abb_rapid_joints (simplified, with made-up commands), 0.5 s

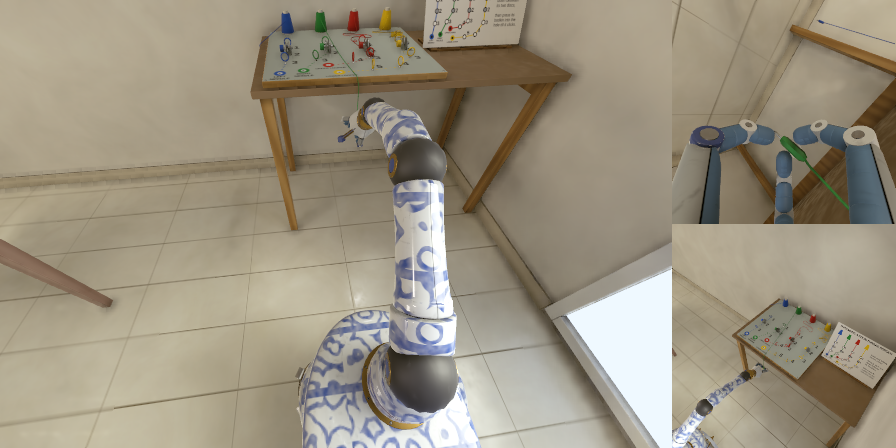R joints 9 50 10 58 -3 23 -6, 849 -28 608, 77 4 -64, 64 2 77, 24, tips 0 -20 133, 17 10 133, -17 10 132. Torso joints 82. Base. Head -6 51. Camera 15 142 1100, 62 -7 -78, -11 -99 0
MoveAbsJ [8.5,49.7,10.0,58.4,-2.5,22.5,-6.2], v10, fine, tool0;
g_MoveTo 23.8;
Set_thumb [0.0,-20.1,132.7];
Set_index [17.1,9.8,133.0];
Set_middle [-17.2,10.1,132.4];
Set_torso [81.6];
Set_base [0.0,0.0,0.0];
Set_head [-6.5,51.4];

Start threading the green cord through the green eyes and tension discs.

MoveAbsJ [8.4,50.3,9.9,57.2,-2.5,22.9,-6.2], v10, fine, tool0;
g_MoveTo 23.9;
Set_thumb [0.0,-20.2,132.7];
Set_index [17.2,9.8,132.9];
Set_middle [-17.2,10.2,132.4];
Set_base [-0.3,-0.3,0.0];
Set_head [-6.4,51.4];
